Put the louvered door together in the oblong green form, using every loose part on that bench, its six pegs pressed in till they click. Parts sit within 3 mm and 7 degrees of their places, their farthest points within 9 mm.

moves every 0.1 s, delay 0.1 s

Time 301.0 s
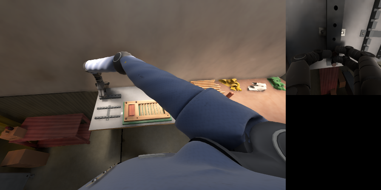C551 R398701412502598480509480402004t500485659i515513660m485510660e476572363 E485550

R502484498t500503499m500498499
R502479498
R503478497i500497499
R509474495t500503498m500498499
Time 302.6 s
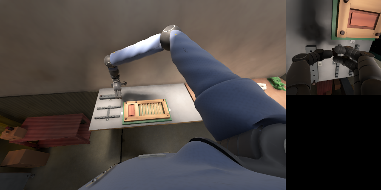C551 R447684394501598481509481402001t500487659i515512660m485509659e541550389 E485550

R552500479e549496502
R552499479e549497499
R552498480e549497497
R551500479e549499496
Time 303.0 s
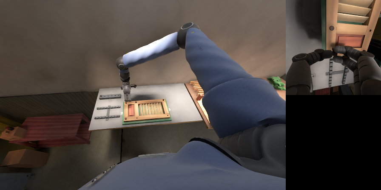C551 R468684385501598481509481402001t500487659i515512660m485509659e563548389 E485550

R552499480e549498493
R552500479e548499491
R551500480e549499490
R551499479e548500487
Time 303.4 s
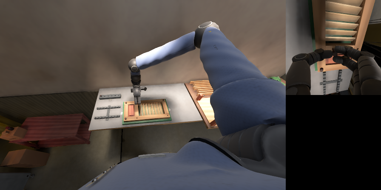C551 R490683377501598480509480402001t500487659i515512660m485509659e583546387 E485550

R551499480e548499485
R552500479e549499483
R551497480
R552498479
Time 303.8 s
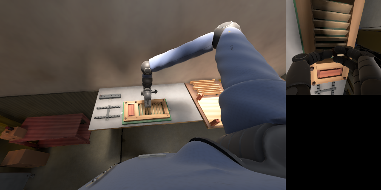C551 R512684369501598480509480402001t500487659i515512660m485509659e604546380 E485551

R552501478
R551499479e549499473
R552499479500500499500e550499470
R549499480e547500469
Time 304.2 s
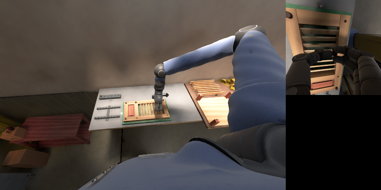C551 R533684361501598480509480402001t500487659i515512660m485509659e625546370 E485550

R546501481e546507467
R534506486e537517472
R520511491e523519483
R508509496
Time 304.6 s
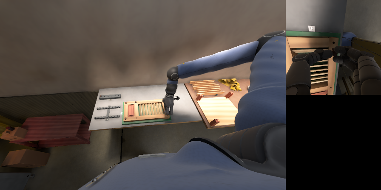C551 R552686354501598480509480402001t500487659i515512660m485509659e643549357 E485550

hold
hold
hold
hold
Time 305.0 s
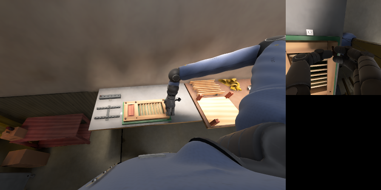C551 R554688353502598480509480402001t500487659i515512660m485509659e645551356 E485550

hold
R499499499
R498499500
hold
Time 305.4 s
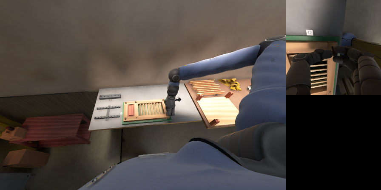C551 R554688353502598480509480402001t500487659i515512660m485509659e645551356 E485550

hold
hold
R499499498
R500501497499500500500
R501502497
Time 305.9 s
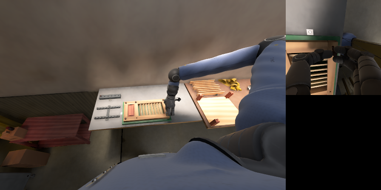C551 R554688353502598480509480402001t500487659i515512660m485509659e645551356 E485550

R501503498499500500500
R500503499
R499503499
R499502499
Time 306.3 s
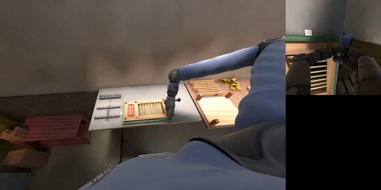C551 R555690353502598478509478403001t500487659i515512660m485509659e645552356 E485550

R499502499
R499502499
hold
hold
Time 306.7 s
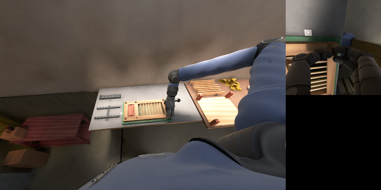C551 R555691353502598478509478403001t500487659i515512660m485509660e645553357 E485550

hold
R499500498
R499503498
R499504499
R499503499
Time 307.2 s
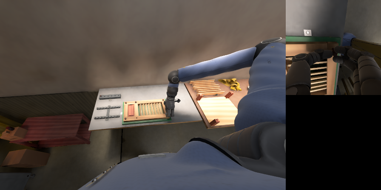C551 R555693353502598479509478403001t500487659i515512660m485509660e644554357 E485550

hold
R499500498i500495497
hold
hold
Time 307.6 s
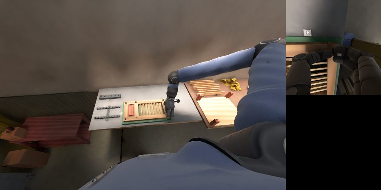C551 R555693353502598479509478403001t500487658i515511660m485509660e644554357 E485550

R499501499t500503498i500496498m500499499
R499503499t500501500i500499500m500499500
R500505498t500499500i500501500m500501500
R500504498t500498500i500502500m500502500
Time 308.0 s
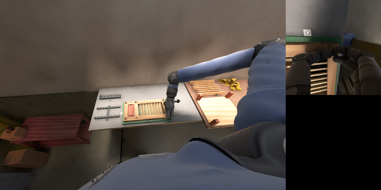C551 R554694353502598479509478403001t500487659i515512660m485509660e644555357 E485550

R500494499t500497500i500503500m500504500
R499484499t500495500i500504500m500505500
R499478497t500494500i500508500m500510500
R499480494501500500500i500505500m500507500e507490495
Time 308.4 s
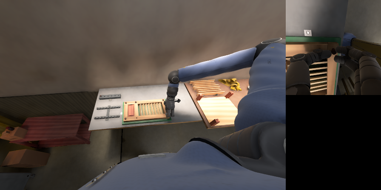C551 R555691353502598479509479403010t500482659i515516659m485514659e645554356 E485550

R501488489503500500500
R502495485505500500500
R502500484504500500500
R502503487503500500500
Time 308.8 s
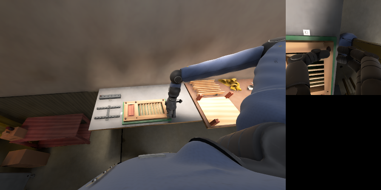C551 R555687348501599483509483402018t500479658i515520660m485520660e648552354 E485550

R500506492502500500500
R499509497
R499510500
R499510500
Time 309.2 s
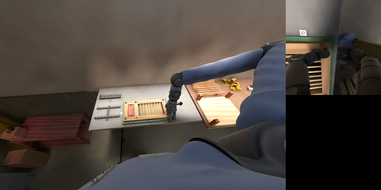C551 R556691346501599486508485401018t500479658i515520660m485520660e648554353 E485550

R499510499
R499511499
R500513499t500496504e497504502
R500512499t500495505e498505501
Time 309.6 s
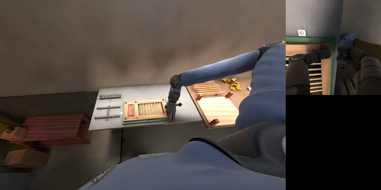C551 R556694347501599486509486401015t500482655i515520660m485520660e648556354 E485550

Re501504499
R500506498t500492508
Rt500491509
Rt500490509
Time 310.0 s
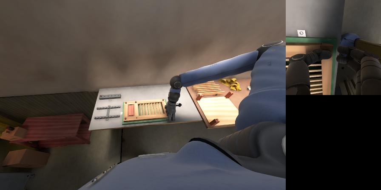C551 R556696348501599487508487401013t500484654i515520660m485520660e647556355 E485550

R500504498t500495507i500498500m500498500
R500495498t500496505i500499500m500499500
R498485499t500498503i500498499m500498499
R488478503t500502500i500496499m500496499
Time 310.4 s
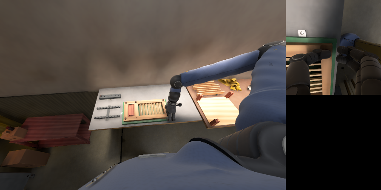C551 R556694347501599486509486401015t500481658i515519659m485519660e648556354 E485550

R475475507t500504498
R461483512e466490529
R450493517t500498501i500501501m500501501
R446498520499500499500t500497502
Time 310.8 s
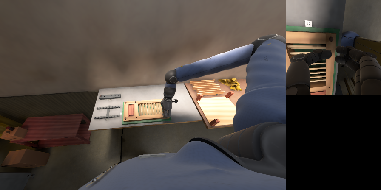C551 R544686351501599486509486401008t500484657i515515659m485515659e640552360 E485550

R447499519499500500500
R448498519i500501501m500501501e454501527
R448499518e452501525
R447498518500500500500e451502523
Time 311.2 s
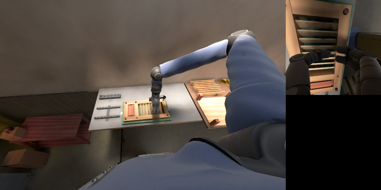C551 R522687360502599484509484402012t500482658i515517660m485517660e619552374 E485550

R447499517
R447499518
R447498519500500501500e455503514
R448499518e454503513
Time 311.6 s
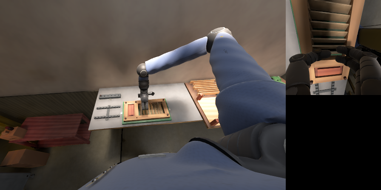C551 R500686368502599484509484402013t500482659i515517660m485517660e597552383 E485550

R448498519500500501500e453503512
R448499518e452504510
R447497519
R447499518500500500500
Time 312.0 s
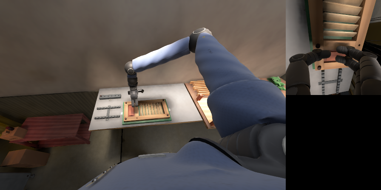C551 R479687376502598483509482402013t500482659i515517660m485517660e576554388 E485550

R448499518
R447499518
R447498518500500501500e450502500
R448498519
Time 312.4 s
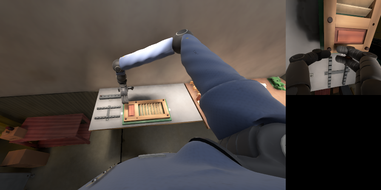C551 R457687384502598482509482402013t500482659i515517660m485517660e555556389 E485550

R448498519
R447499518
R447499518
R447499518500500500500
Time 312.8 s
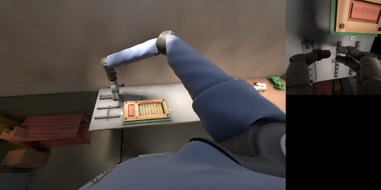C551 R436687393502598481509481402013t500482659i515517660m485517660e534557388 E485550

R447498518
R447499518
R448499518501501501500
R450499517
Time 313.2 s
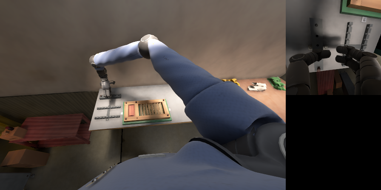C551 R414687401502598480509480402013t500482659i515517660m485517660e509559382 E485550

R453500516501500501500
R459502514
R467506511501500500500e436519459
R473508509e439520455
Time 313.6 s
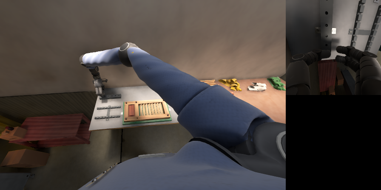C551 R396688409501598479509479403013t500482659i515517660m485517660e483564369 E485550

R480506506e453517462
Re475513478
R501500500
hold
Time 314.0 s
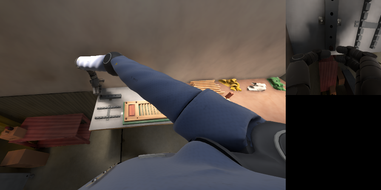C551 R389690412502598480509480402013t500482659i515517660m485517660e467569356 E485550

R503500498
hold
hold
R502498497
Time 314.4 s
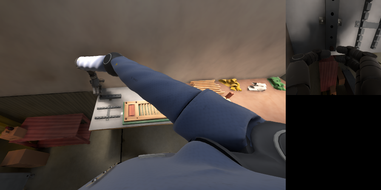C551 R389690412502598480509480402013t500482659i515517660m485517660e466569356 E485550

R503498497
R505498496
R505498496
hold
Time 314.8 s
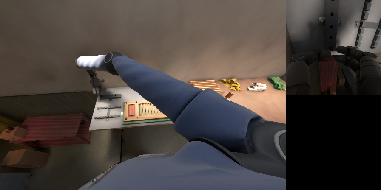C551 R389690411502598480509480402013t500482659i515517660m485517660e467569357 E485550

hold
hold
R503499497
R503503497e496508496
R502508497e495514495
